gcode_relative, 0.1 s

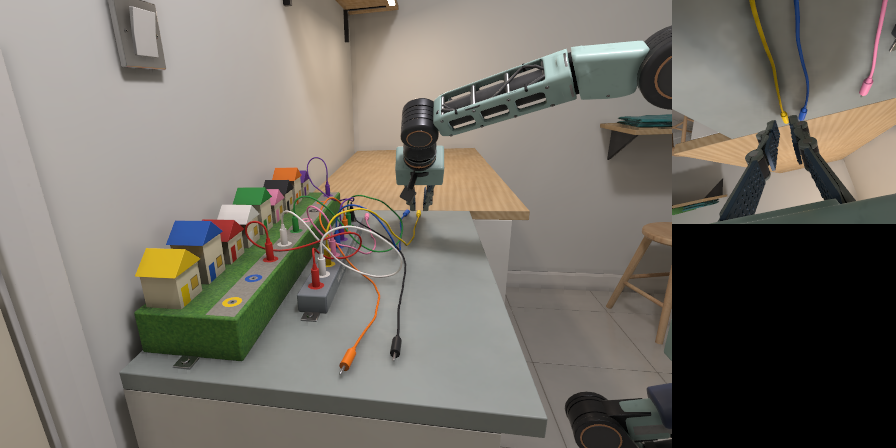R 566 -274 47, 0 -71 -71, 100 0 0, 18. Base. Camera 559 659 303, 21 -93 -31, -98 -21 -5

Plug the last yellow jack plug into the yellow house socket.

G91 G1 X0.4 Y-7.9 Z-6.4 A-0.1 B0.2 C0.0 S17.7
